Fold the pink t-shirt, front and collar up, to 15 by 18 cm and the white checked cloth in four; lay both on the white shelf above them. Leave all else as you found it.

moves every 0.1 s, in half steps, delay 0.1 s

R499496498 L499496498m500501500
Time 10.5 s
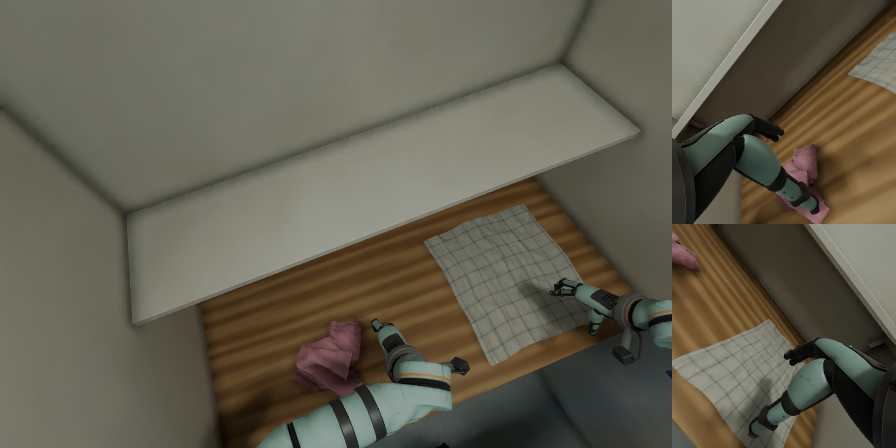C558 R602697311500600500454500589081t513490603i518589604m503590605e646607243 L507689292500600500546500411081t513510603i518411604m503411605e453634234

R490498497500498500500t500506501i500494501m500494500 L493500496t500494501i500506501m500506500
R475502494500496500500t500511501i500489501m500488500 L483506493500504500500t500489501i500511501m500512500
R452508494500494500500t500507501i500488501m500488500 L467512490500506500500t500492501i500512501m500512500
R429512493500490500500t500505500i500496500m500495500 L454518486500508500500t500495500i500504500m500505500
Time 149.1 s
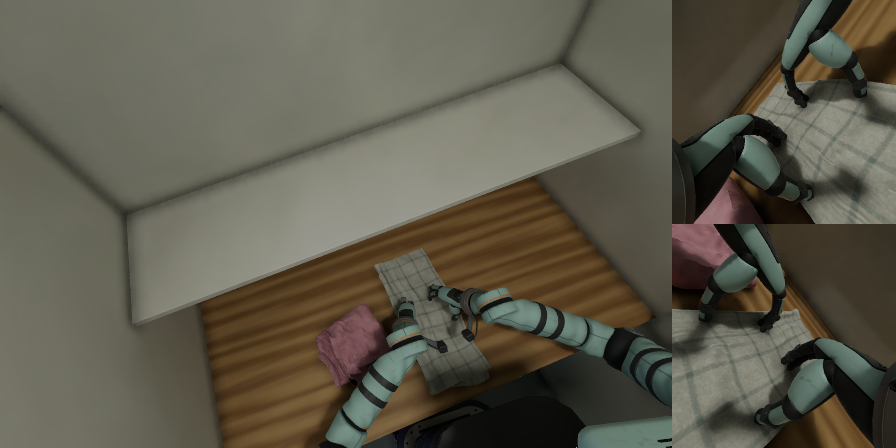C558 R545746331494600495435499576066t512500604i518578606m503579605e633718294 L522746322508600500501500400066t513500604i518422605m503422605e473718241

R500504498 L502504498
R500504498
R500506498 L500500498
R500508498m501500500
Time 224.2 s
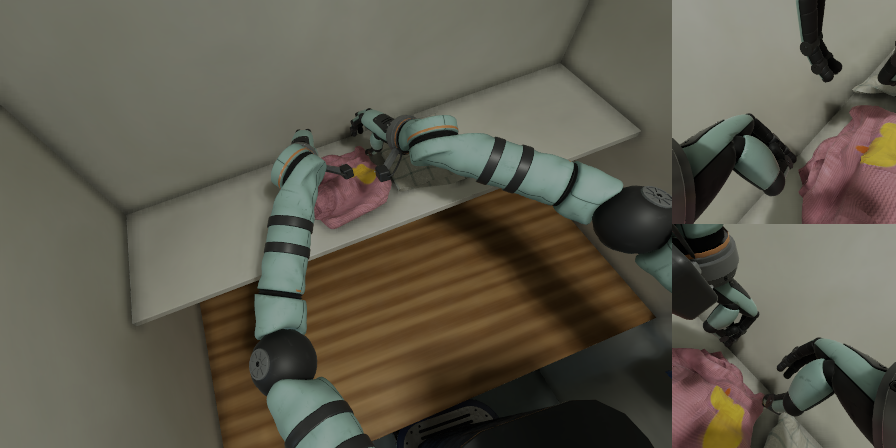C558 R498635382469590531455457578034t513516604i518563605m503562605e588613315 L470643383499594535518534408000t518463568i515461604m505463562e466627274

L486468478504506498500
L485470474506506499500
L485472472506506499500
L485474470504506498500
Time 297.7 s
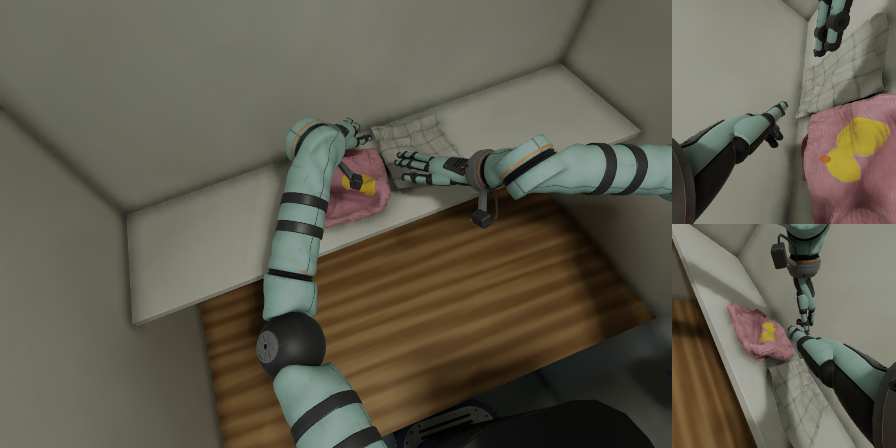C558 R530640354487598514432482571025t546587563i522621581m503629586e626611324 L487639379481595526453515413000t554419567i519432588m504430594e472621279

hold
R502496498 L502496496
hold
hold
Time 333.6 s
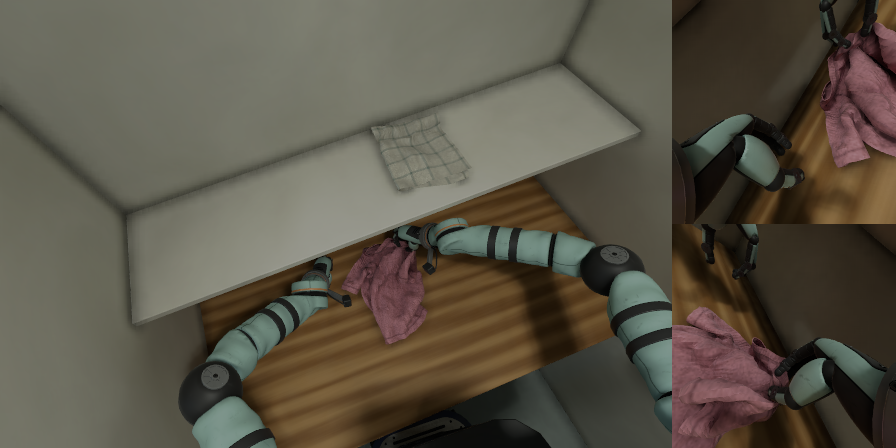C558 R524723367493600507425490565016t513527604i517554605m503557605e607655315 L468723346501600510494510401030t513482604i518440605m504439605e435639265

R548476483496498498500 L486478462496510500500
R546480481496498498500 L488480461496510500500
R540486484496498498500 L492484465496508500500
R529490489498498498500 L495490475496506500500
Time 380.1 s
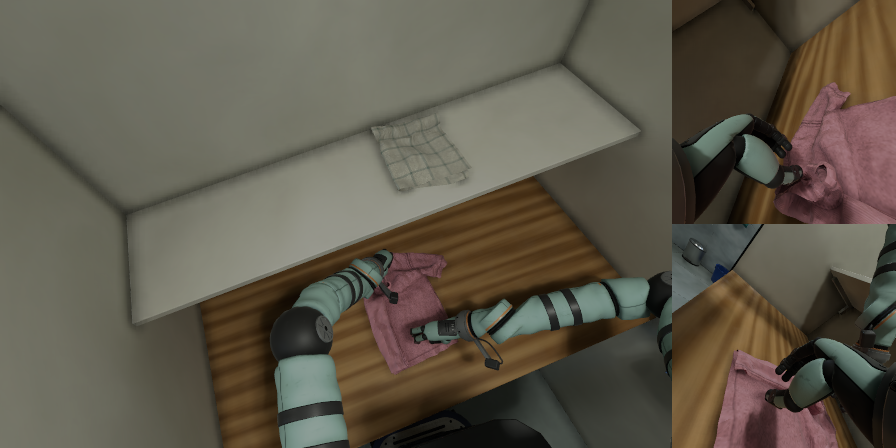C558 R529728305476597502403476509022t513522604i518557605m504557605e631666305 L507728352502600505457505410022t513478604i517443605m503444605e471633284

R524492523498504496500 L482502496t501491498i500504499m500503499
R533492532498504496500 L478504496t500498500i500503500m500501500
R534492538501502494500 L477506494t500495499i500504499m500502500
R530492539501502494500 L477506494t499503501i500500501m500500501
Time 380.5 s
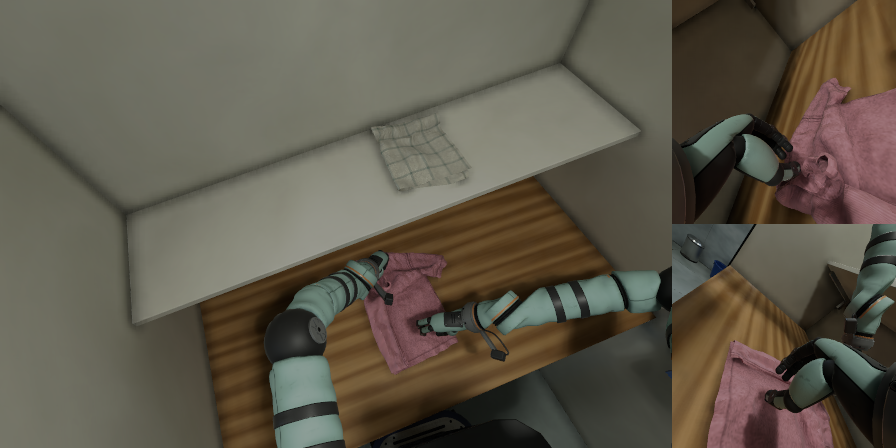C558 R535727312478598502403478512024t513521604i518558605m504557605e634658307 L503730351502600505457505410014t513473604i517446605m503446605e468634283

R528492539499504494500 L480506496t500498500i500501500m500501500
R528492539499504494500 L482506496t500503501i500500501m500499500
R526494539499504494500 L486508495
R522494540499504494500 L488510495
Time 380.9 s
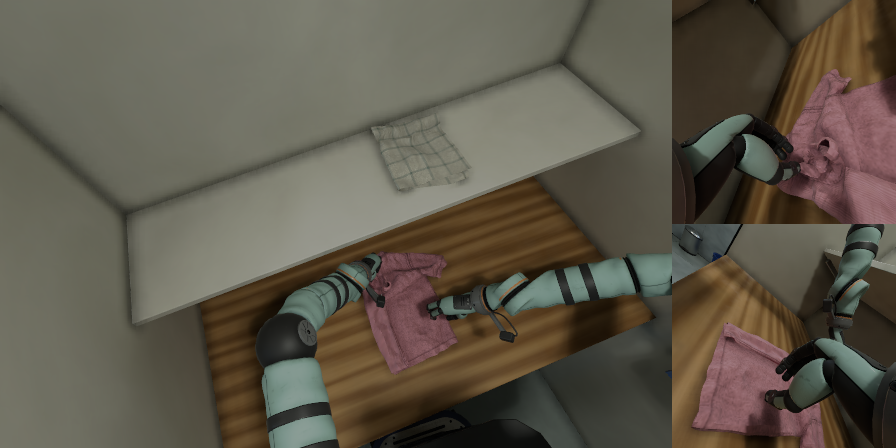C558 R542727321483598502403483514024t513521604i518558605m504557605e633647310 L499732351502600505458505410014t513473604i517447606m503447605e465637282

R522496542501504494500 L490510495
R520496542501504494500 L494510495
R518498542499504494500 L496512496500500498500
R515498546499506494500 L496514496
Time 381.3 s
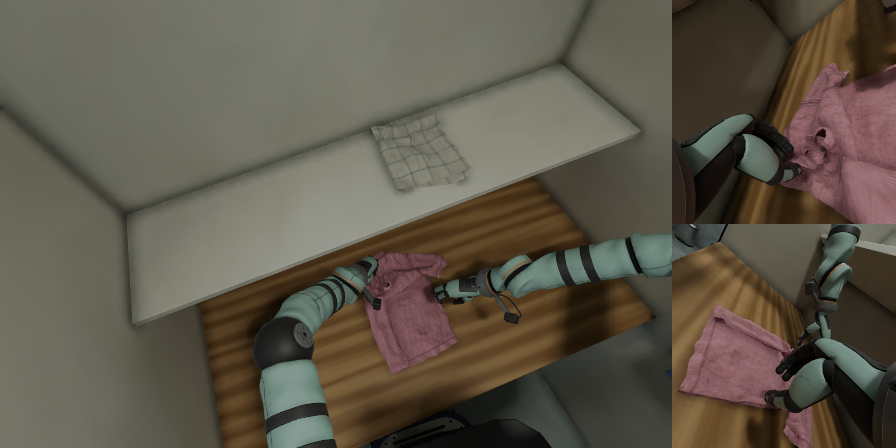C558 R547726331487599502402487517024t513521604i518558605m504557605e624634314 L497735350502600505457505410016t513475605i517447606m503446605e464640282

R513498550501506494500 L494516495
R511498549501504494500 L496516496
R509498547501504494500e445482508 L498516496
R507500547499506494500e455494505 L500514496
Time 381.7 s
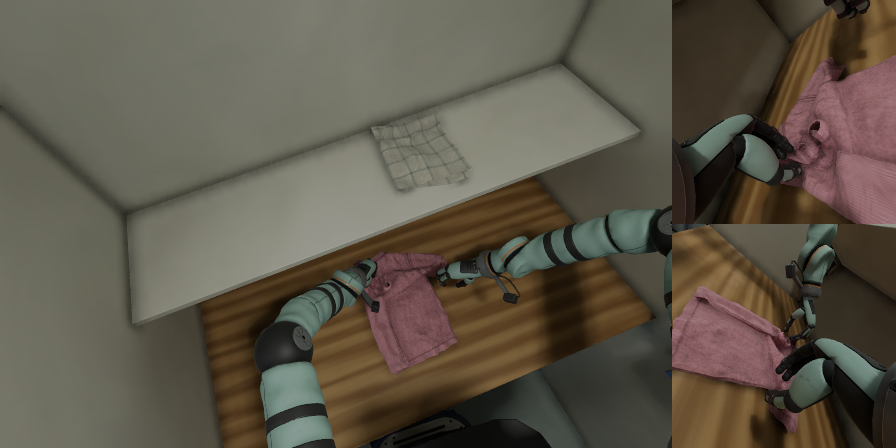C558 R550727343490600502403490521024t513521604i518558605m504557605e611625317 L496739350503600505457505410016t513475605i517447606m503446605e463644281

R505504549499506494500e453506507 L506510499
R501510548501504494500e455518507 L512508501
R499516548500504496500e457526506 L520504504
R495520544500504496500e465536504 L527500507
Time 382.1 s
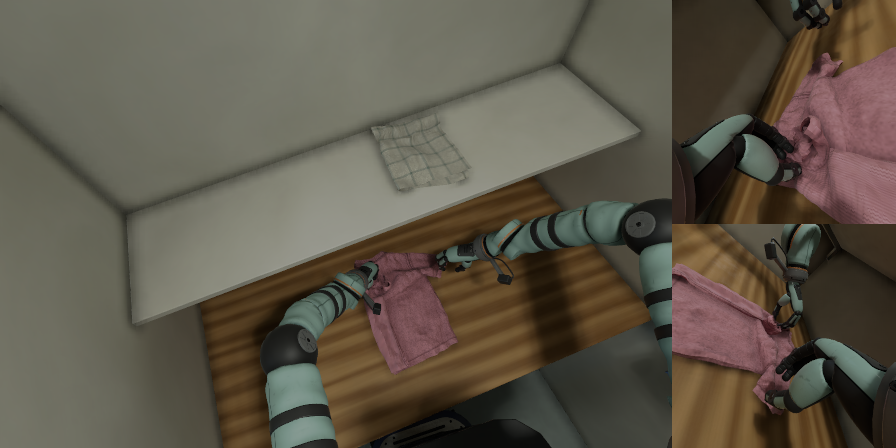C558 R551729354494600501403494525024t513521604i518558605m504557605e601627318 L498742351503600505457505410016t513475605i517447606m503446605e466647282

R493524531e476542503 L534504506
R494524521502502498500e484542502 L537500508
R495526514e490544501 L543498509
R495526508e494542499 L546498507
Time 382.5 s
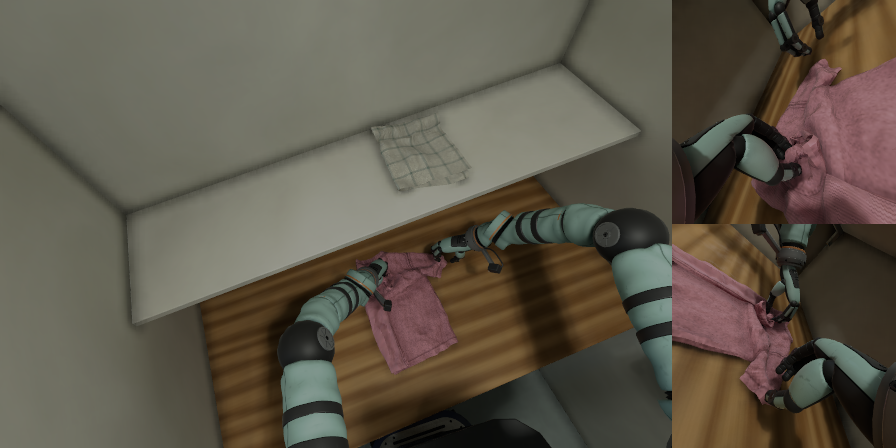C558 R550736362496600501404496526024t513521604i518558605m504557605e598636318 L508743353503600505457505410016t513475605i517447606m503446605e475648284

R496520502e496534500 L536498506
R498512500e498524500 L524498504
R500504498e500514500 L512496501
Re498508500 L502496496
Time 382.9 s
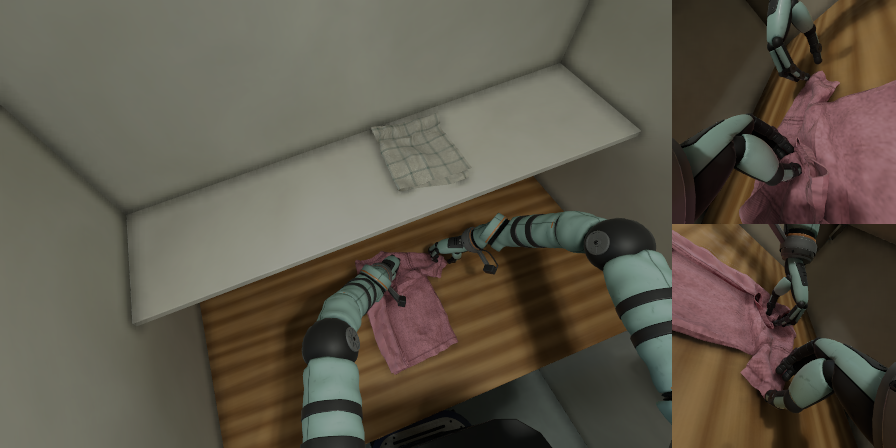C558 R549739363496600501404496526024t513521604i518558605m504557605e598641318 L514744355503600505457505410016t513475605i517447606m503446605e482649284

hold
hold
hold
hold
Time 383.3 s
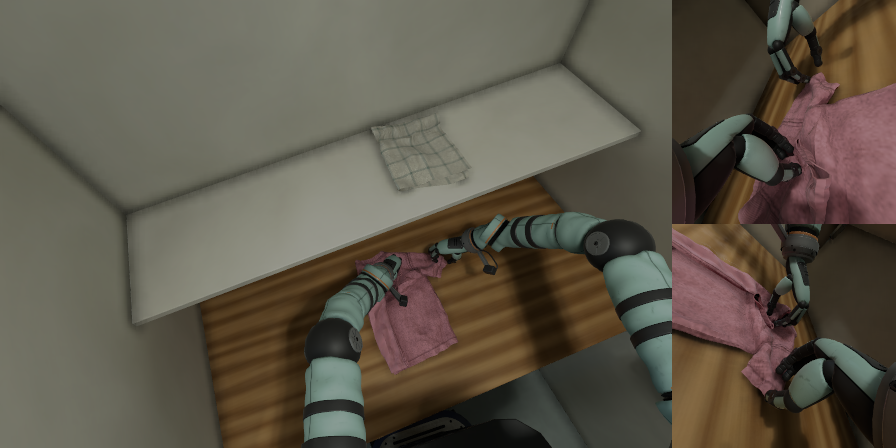C558 R549740363496600501404496526024t513521604i518558605m504557605e598641318 L514743355503600505457505410016t513475605i517447606m503446605e482649284

L503486494500502500500t500504500i500496500m500496500
L509472491
L518460486500504502500
L524454478500506502500
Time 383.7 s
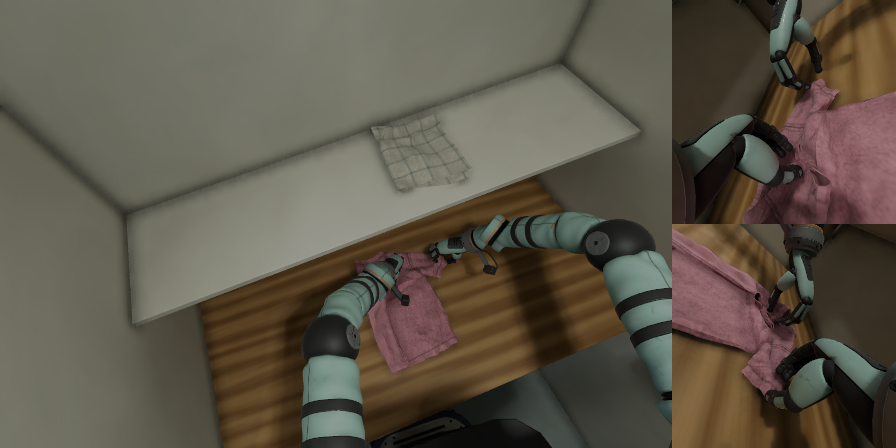C558 R549740363496600501404496526024t513521604i518558605m504557605e598641318 L516738354502600505456505411023t513478605i517443606m503442605e481643285

L527462471500508500500
L532472465500512500500
L534478459500512500500
L535482451500512500500
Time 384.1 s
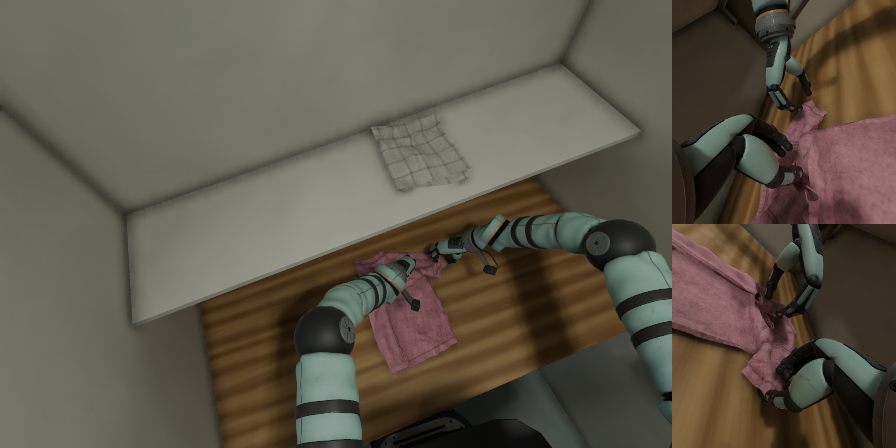C558 R549740363496600501404496526024t513521604i518558605m504557605e598641318 L523732347502600505449505414024t513479605i517443606m503442605e479636285

L536486447498512500500e496482500
L538488446498512498500e500486500
L538492446500512498500
L537494450500512500500
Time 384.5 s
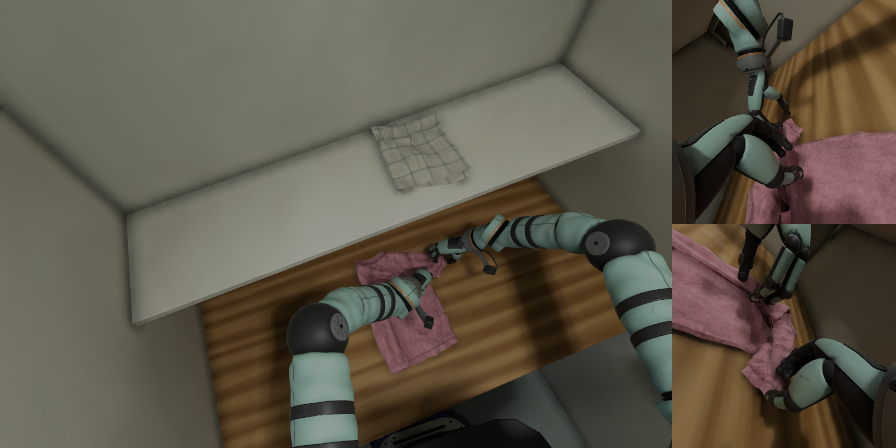C558 R549739363496600501404496526024t513521604i518558605m504557605e598640318 L533730334503600505440505420024t513479605i517443606m503442605e477632285

L539498450498512500500
L539500450498512500500
L541504450498512500500
L539508450498512502500
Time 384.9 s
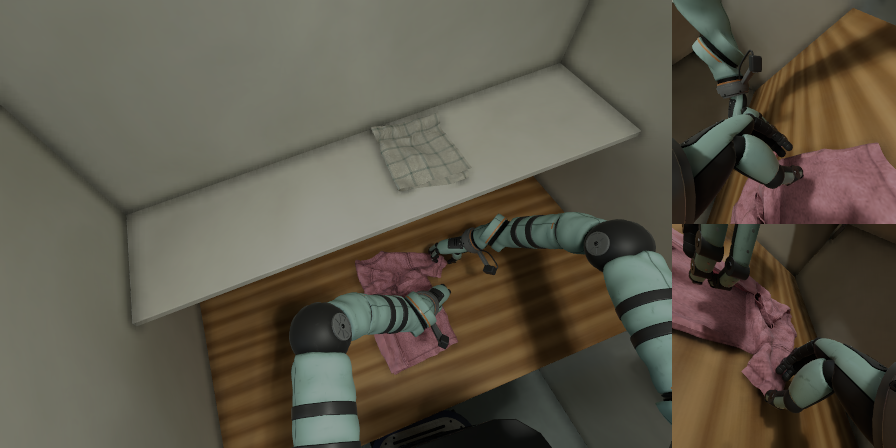C558 R549740363496600501404496526024t513521604i518558605m504557605e598641318 L542731323503600503433504426024t513479605i517443606m503442605e480633285

L537512454500510502500
L534514459500510500500e522516502
L528524465498510500500
L521532472500508500500
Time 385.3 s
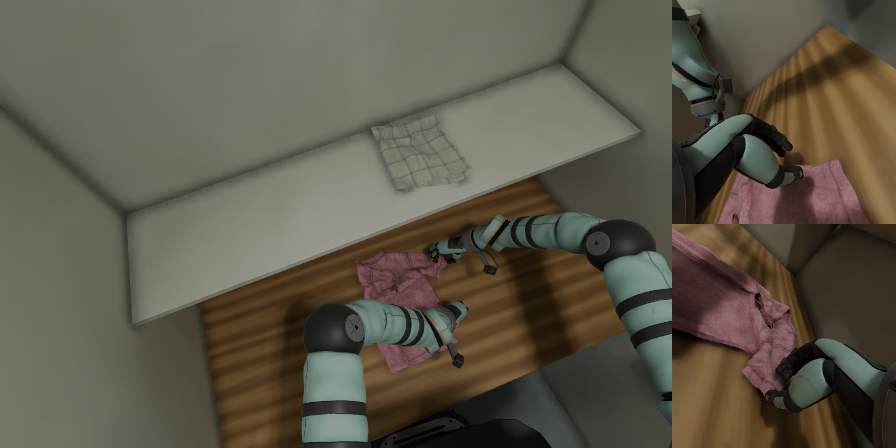C558 R549740363496600501404496526024t513521604i518558605m504557605e598641318 L549735316502600502428503431024t513479605i517443606m503442605e485636286

L514528481500506500500
L507520489
L503508494
hold
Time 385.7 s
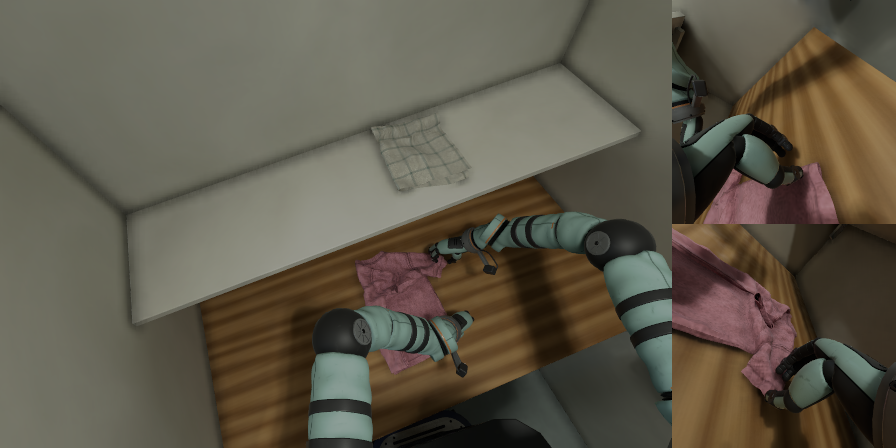C558 R549740363496600501404496526024t513521604i518558605m504557605e598641318 L551740313502600502426503433024t513479605i517443606m503442605e486641285

hold
R496500498 L498502498
R496506498 L496506498500500498500
R496514498498500500500e496524496 L496512496
R494518495e496530496 L496516496
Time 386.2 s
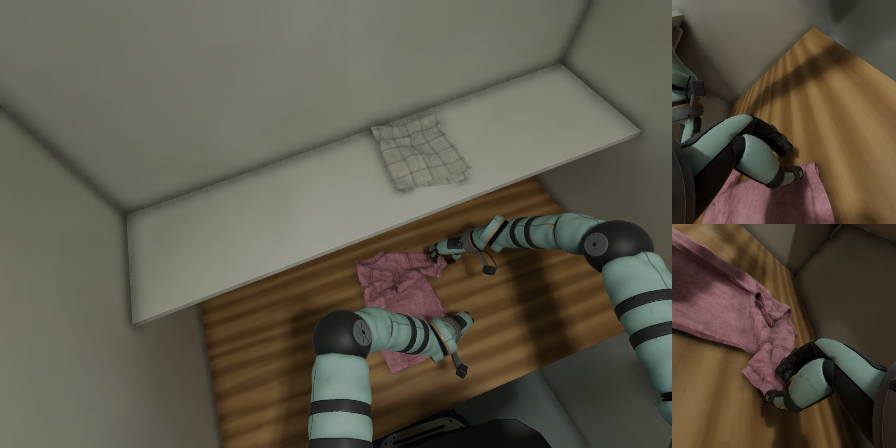C558 R549742363496600500404496526024t513521604i518558605m504557605e598643318 L551742313503600502426503432024t513479605i517443606m503442605e485644285

R494520495e496530496 L498516496
R496518496e496528496 L499516494
R498512498e498522496 L498512496
R498506498e498516498 L498504498
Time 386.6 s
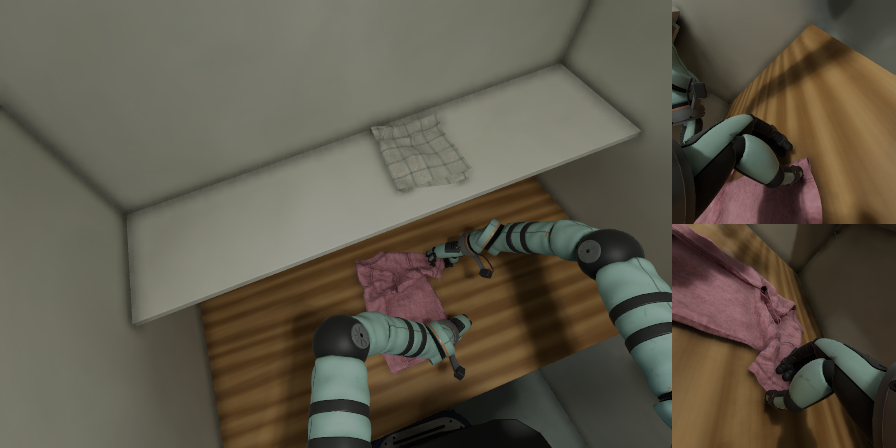C558 R548746363496600500404496526024t513521604i518558605m504557605e598648317 L551746313503600502426503432024t513479605i517443606m503442605e485648284

Re498510498
L498498498
R500496498
hold
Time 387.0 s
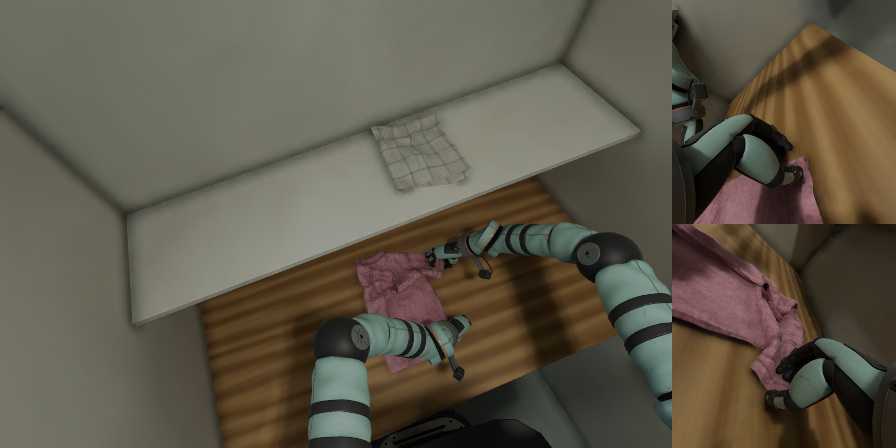C558 R548747362496600500404496526024t513521604i518558605m504557605e598649317 L551747313503600502426503432024t513479605i517443606m503442605e485648284

hold
R498500498
R498502498
R500502496 L498500498t500501500
R500504496m500501501
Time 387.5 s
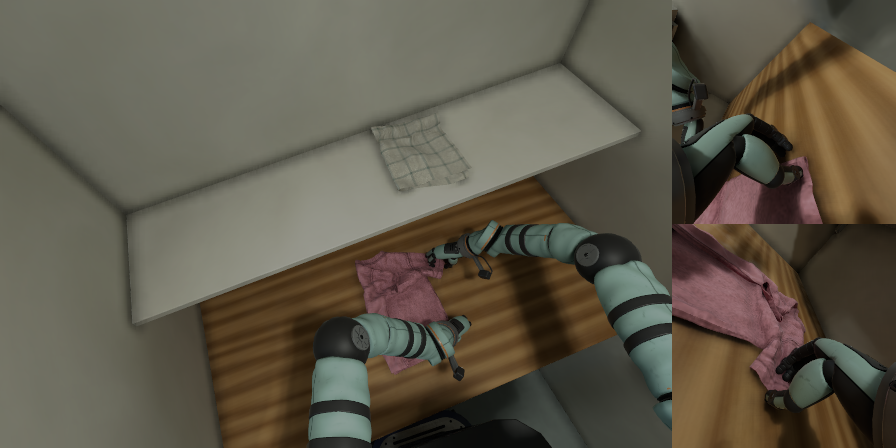C558 R548747363496600500404496526023t513521604i518557605m504557605e598650317 L551747313503600502426503432024t513479605i517443606m503442605e485648284

hold
Rm499502501
Lt500502500
hold
Rt500502500i500499500m500500501 Lt500499500i500504499m500502500
Rt500505500i500496500m500496500 Lt500497500i500507499m500505500
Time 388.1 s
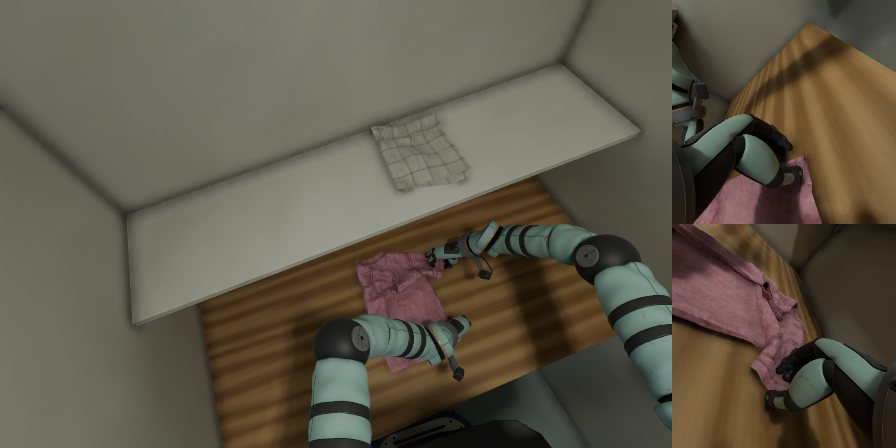C558 R548747363496600501404496526023t513521604i518557605m503557605e597650317 L550747312503600502426503432023t513478604i517444606m503442605e485648284

Li500506500
Rt500505500i500496500m500496500 Lt500496500i500504500m500505500
Rt500505500i500496500m500496501 Li500505500m500505500
Rt500505500i500496500 Lt500497500i500505500m500505500
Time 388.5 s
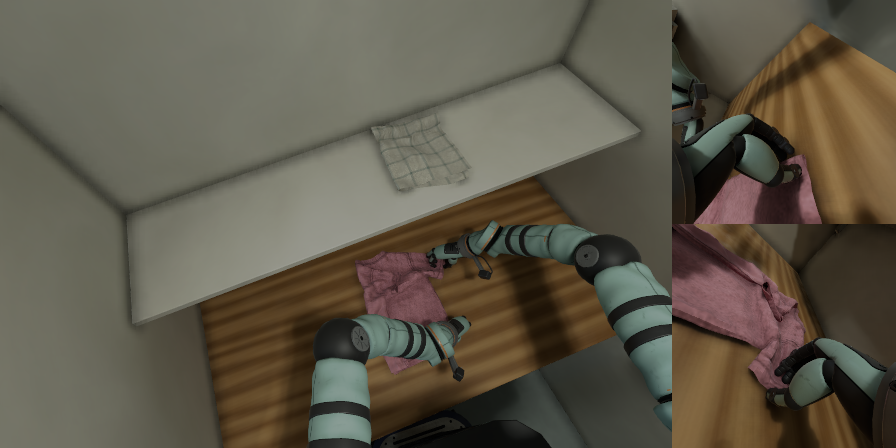C558 R548747363496600501404496526015t513525605i518553605m503552605e597650317 L550747312503600502426503432013t513475604i517451605m503449605e485648284

Rt500506500i500496501m500496501 Lt500496500i500505500m500505500
Rt500506499i500496500m500496500 L500500500i500506500m500505500
R500506496t500506500i500494500m500496501 Lt500496501i500506500m500505500
Rt500505500i500494500m500496501 L500500498t500496500i500506498m500506499
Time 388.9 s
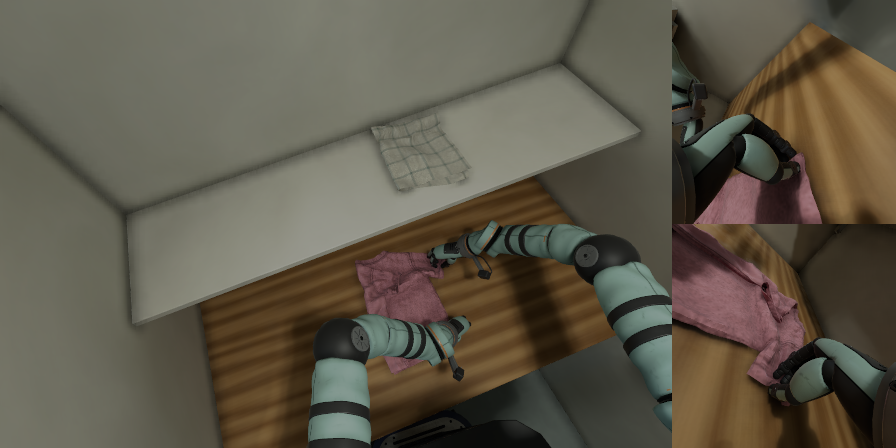C558 R548747363496600501404496526003t513532605i518547606m503546605e597650317 L550747312503600502426503432002t512472605i518458605m503456606e485648284

R502504496t500504500i500494500m500496501 Lt500495500i500505499m500506500
Rt500506500i500493499m500495500 L500502500t500493500m500505500
Rt500507500i500493498m500497500 Lt501495499i500501500m500501500
Ri500496499m500499500 Lt502485495i499508497m501504497
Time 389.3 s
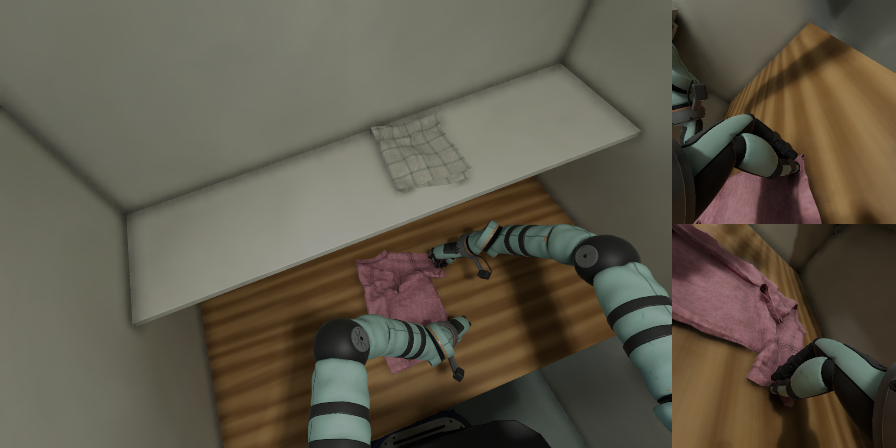C558 R548747363496600501404496526000t512533606i519544606m503543606e597650317 L550747312503600502426503432000t512470606i518458605m503459606e485648284

Rt501513496i499491497m500496499 Lt503477491i498514494m501508496
Rt502523492i497485494m501492497 Lt503475489i498516492m501509495
R502504496t503528488i497481491m501489496 Lm501508496
Rt504528488
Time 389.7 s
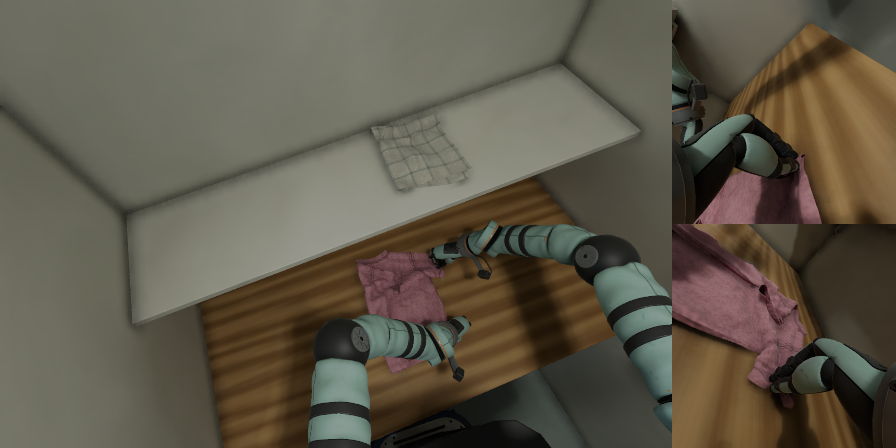C558 R548747363496600501404496526000t512535606i520539605m503543606e597650317 L550747312503600502426503432000t512469605i518459605m503461605e485648284

Rm501489495
Ri497485492
hold
hold
R500498498500502498500 L500500500502500498500
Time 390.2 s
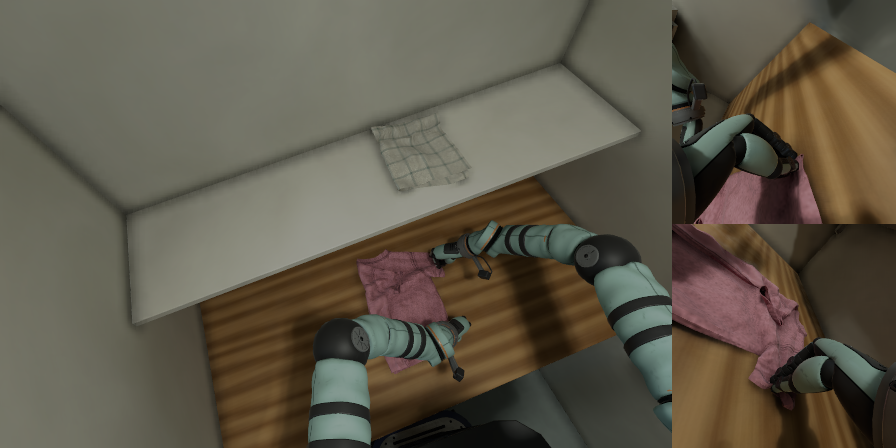C558 R548747362496600501404496526000t511535606i518539605m501542606e597650317 L550747312503600502426503432000t512469605i517458605m503461605e485648284

R498488498 L498494498
R494474497500502500500e510482503 L496488498502500496500
R490462497500502502500 L494482495505500494500
R486462495500502502500 L493480493507500495500
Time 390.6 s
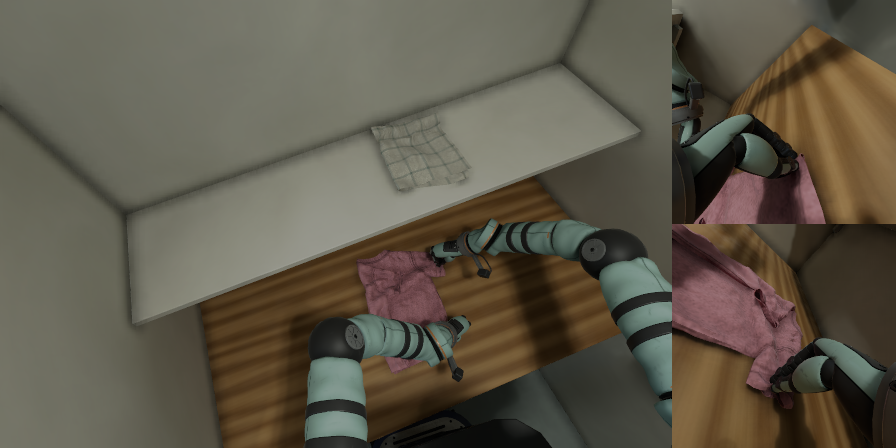C558 R547743363496600501404496528000t511535605i518540605m501542606e599645318 L550745313505600504426507433000t512469605i517458605m503461605e481649284

R483464494500504500500 L491482491507500495500
R481470494500504500500 L489486491505500494500
R481476494 L491488493505500492500
R477480494500502502500 L491490493505500492500
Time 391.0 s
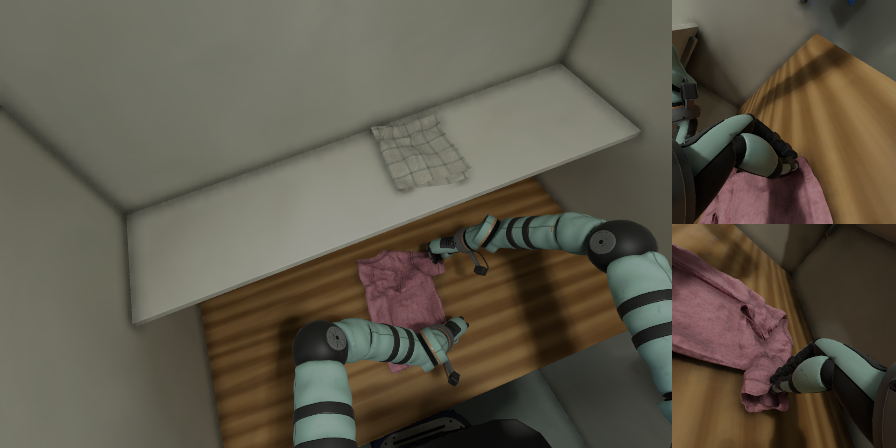C558 R543736362496600501405496530000t511535605i518540605m501542606e598640318 L548742311510599509427513433000t512469605i517458605m503461605e474650283

R473480493 L489490493507500493500
R469482491500502500500 L485492492507500493500
R467484491 L485492490507500493500
R465486490502502500500 L485492490507500493500
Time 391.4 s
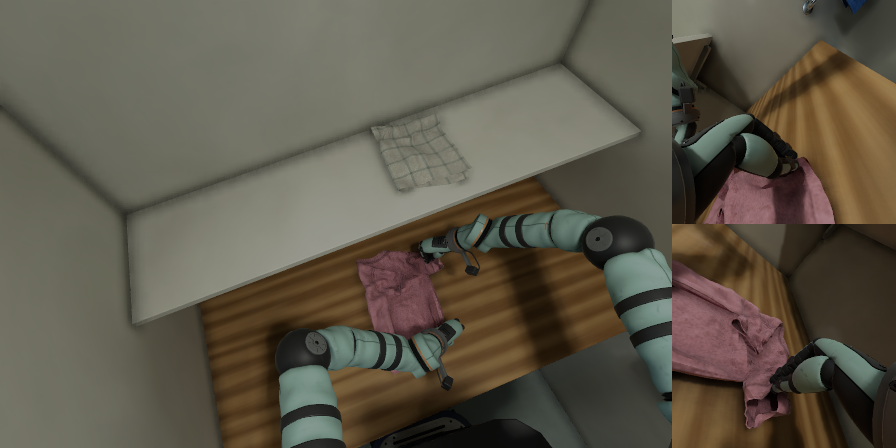C558 R536733361496600501405495532000t511535605i518540605m501542606e595637318 L546741310515598513428520434000t512468605i517458605m503461605e467654281

R463488488 L483494490507500493500
R463490488500502500500 L483494490507500493500
R465492488 L485496490507500493500
R467496491500504500500 L487498491507500493500e474520483
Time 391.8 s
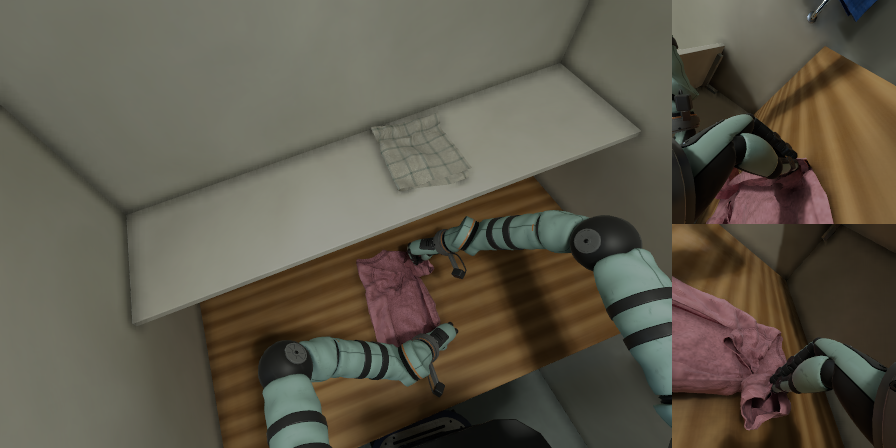C558 R528732359496600501406495533000t511535605i518540605m501542606e589636318 L542740309520596518429527435000t512468605i517458605m503461605e459659277

R467500491 L487500491507500493500e476520483
R467504489 L487502493507500493500
R467506489500502498500 L487502493507500493500
R469508489 L487502491507500493500
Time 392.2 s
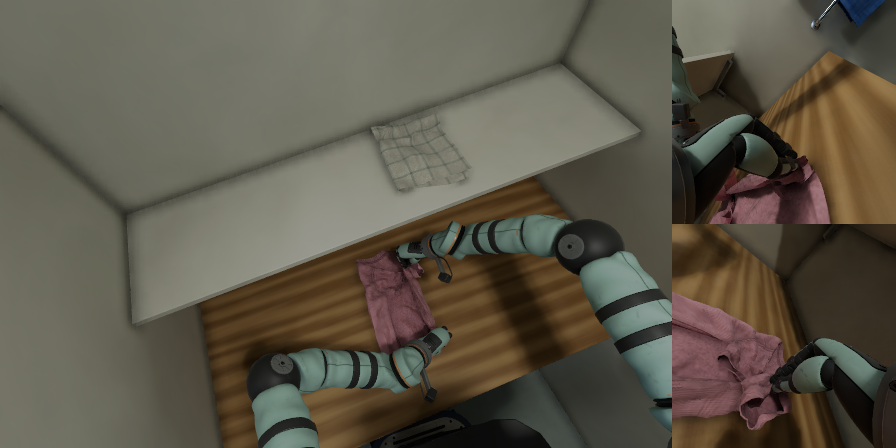C558 R521733357496600501406496535000t511535605i518540605m501542606e582637316 L540740307525594523431534436000t512468605i517458605m503461605e453664272

R469510489500502500500 L487504491507500493500
R469512489500504500500 L487504493507500491500
R471514489 L489504493507500493500
R475516489500504500500 L489506493507500495500
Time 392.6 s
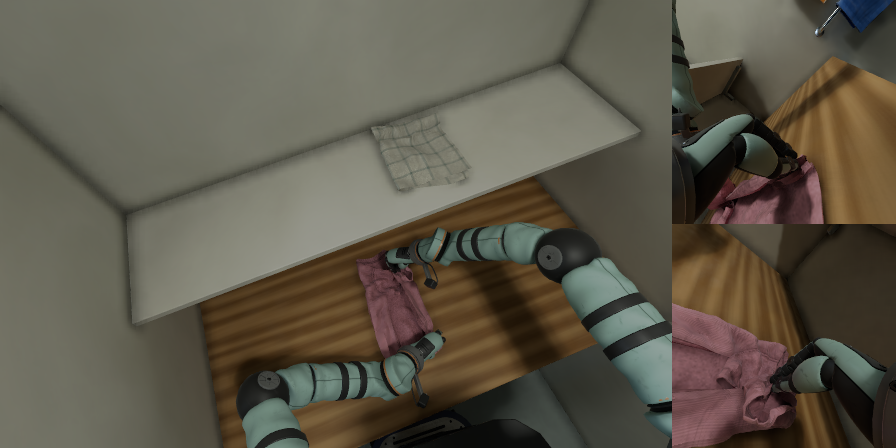C558 R513737355497600501407497537000t511535605i518540605m501542606e576641315 L536742306531591528433542439000t512468605i517458605m503461605e448670266

R477516490500504500500 L491508493507500495500
R477518490502504500500 L490508495505500494500
R481518490 L490510495502500496500
R487514493500502500500 L494508495502500496500
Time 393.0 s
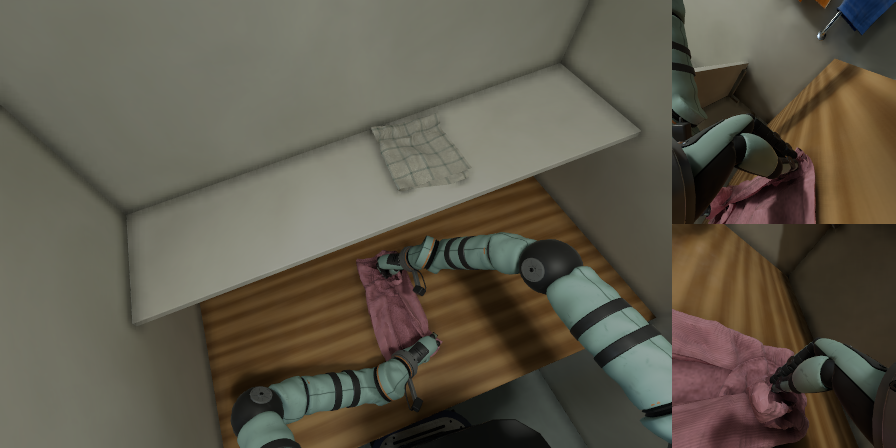C558 R508741353497600502408497539000t511535605i518540605m501542606e571646312 L534744305534589531435546440000t512468605i517458605m503461605e445675261

R492510495500502500500 L496504496
L498500498502500500500
R500498496
hold
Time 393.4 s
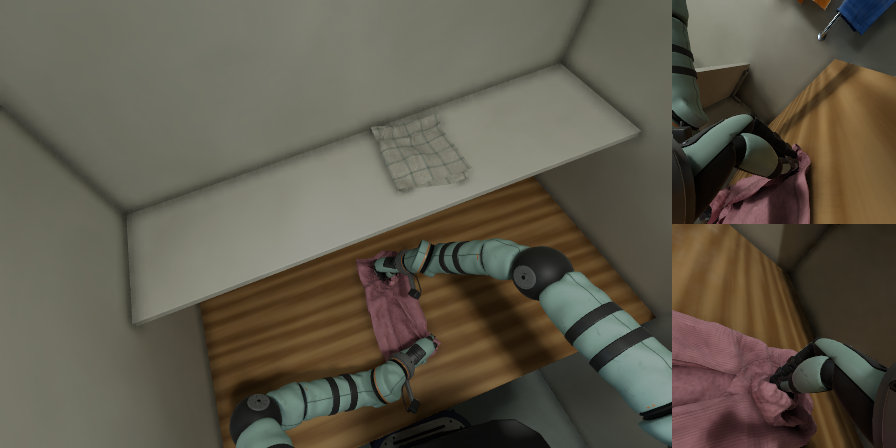C558 R507743353497600501408497540000t511535605i518540605m501542606e569647311 L534745305535588532435547441000t512468605i517458605m503461605e444677259

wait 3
L502498498
R504496496 L504498498
hold
hold
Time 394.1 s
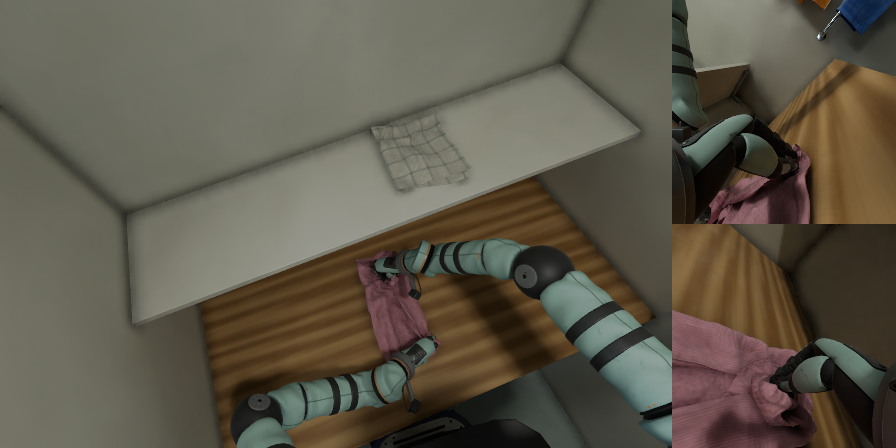C558 R507742353497600502408497540000t511535605i518540605m501542606e570647312 L534745305535588532435547440000t512468605i517458605m503461605e445677259

R502498498
hold
Rt504524490i497487494m503492496 L500496498t503479491i499514494m501505497
R500496498t503510496i499498498m502500498 L500494496t502490496i500503498m500496499
R498496500t502494499i500512502m500510500 L498494496t501504499i501489501m500487500
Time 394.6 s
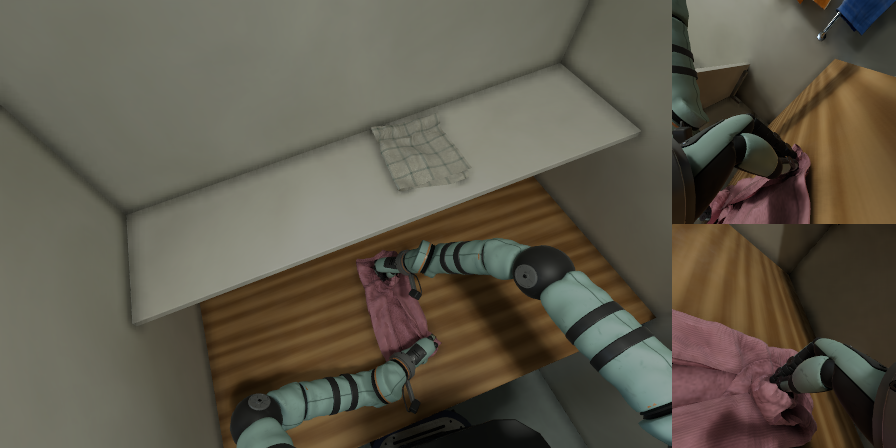C558 R507743353497600501408497540000t511535605i519539605m503543606e570647312 L534745305535588532435547440000t512468605i517458605m504460605e444677259

R496496500t501490499i500514501m500511499 L497494494t501509500i501486501m500488500
R496496498t503487499i500517501m501511499 L495492493t500511501i500486499m500487501
R496496498t501491500i499513500m501506500 L493492493t500507501i500492499m500493501
R496496498t500496500i499505499m500502500 L495494493i500498499
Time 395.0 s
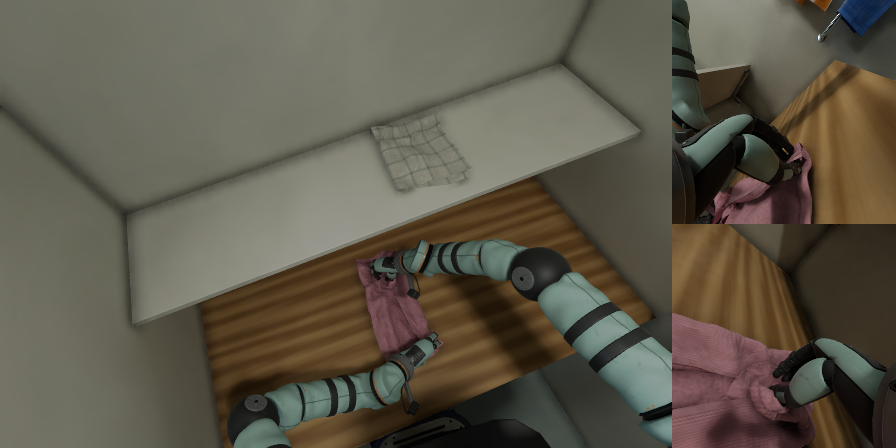C558 R506742353497600501408497540018t513524604i518555606m503555605e568648311 L532744304535588532435547440019t513477605i518444605m504445605e443676258

R498498498i500499499 L496496496m500499500
R500498498 Le500494504
Rt500501500i500499500
hold
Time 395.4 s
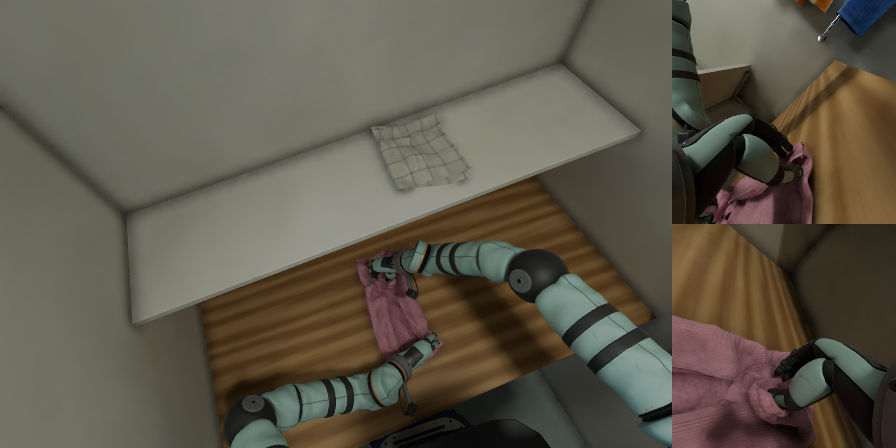C558 R505743353497600501408497540019t513523604i518555605m503555605e568648311 L532744303535588532435547440021t513478605i518444605m504444605e442675259

hold
R495496491 L498490496498500502500
R487496487 L495482493496500504500
R480496482500498502500 L489474493493498507500
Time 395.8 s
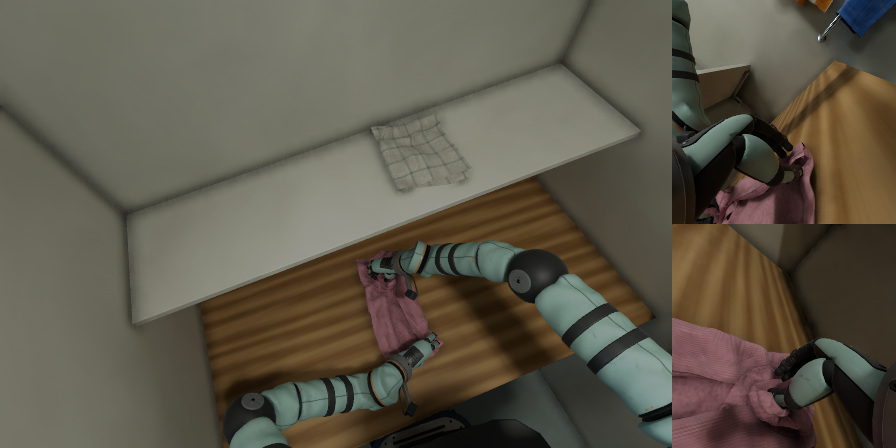C558 R504742352497600501408497540018t513524604i518555605m503555605e567648310 L531742303534589530435545440021t513478605i518444605m504444605e442673260

R476494481 L487468491491496509500
R480494484500500500500 L485468488491494509500
R484494484 L481472490491490509500
R485494488 L481474490491490509500
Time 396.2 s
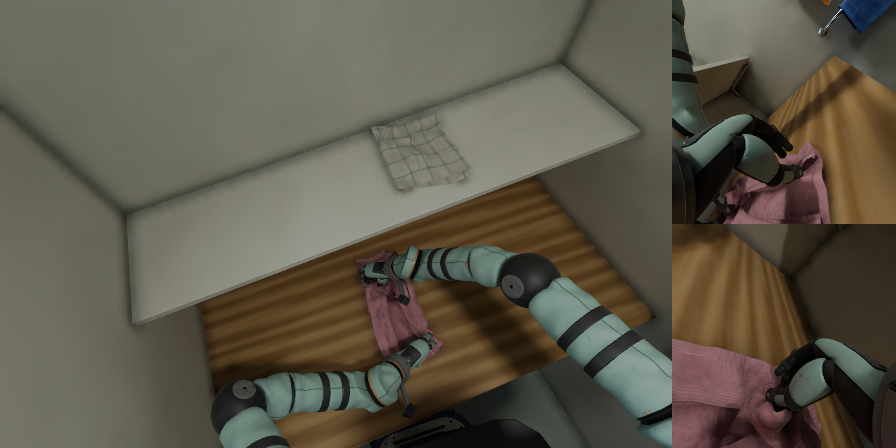C558 R499742349497600501408497540018t513524604i518555605m503555605e563648308 L527736301526593526435537433021t513478605i518444605m504444605e440663264

R489492491 L481476488491490509500
R495490491 L481480488491488507500e497464510
R499488492 L481482488491488507500
R501482494 L479484490491488507500
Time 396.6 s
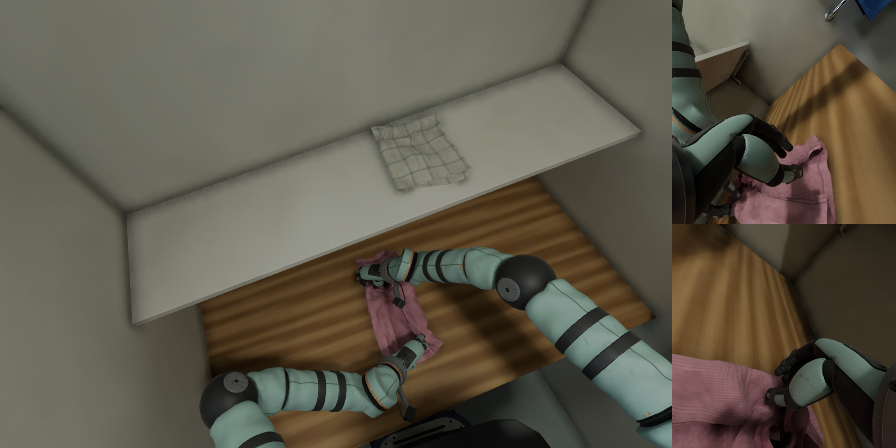C558 R497741347497600501408497539018t513524604i518555605m503555605e562646308 L522732298519596521439528426021t513478605i518444605m504444605e439655266

R503478492 L477486490491488507500
R503474492 L475486487491488507500
R505472492 L475486487493488507500
R507472493 L477488488493488505500
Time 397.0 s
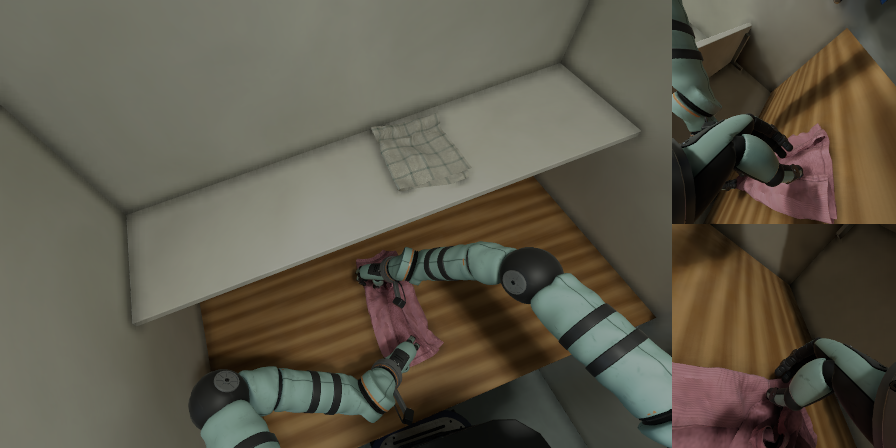C558 R497736346497600501408496540018t513524604i518555605m503555605e563641309 L516729296512598517445520419021t513478605i518444605m504444605e436650265

R507476491 L477490488491488505500
R513476491500502500500 L475490489493488505500e492480497
R519476492 L477490490496488504500e492484495
R525478493 L477492488494488503500e487488491
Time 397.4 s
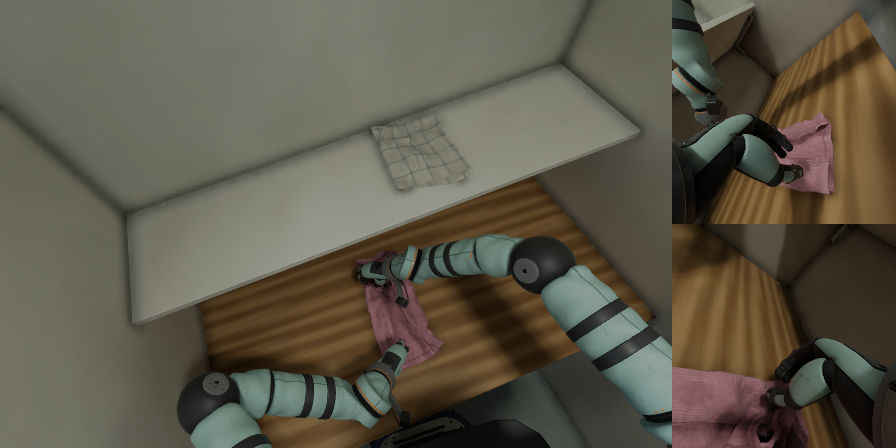C558 R499731345497600501409496540018t513524604i518555605m503555605e567635311 L510728294507599513453515413021t513478605i518444605m504444605e434646264

R531478491500502500500 L475492487494488503500e487490489
R539478488 L475492487496488504500e489488491
R543478488 L475492487496488504500
R547478491498502500500 L477494488494488503500
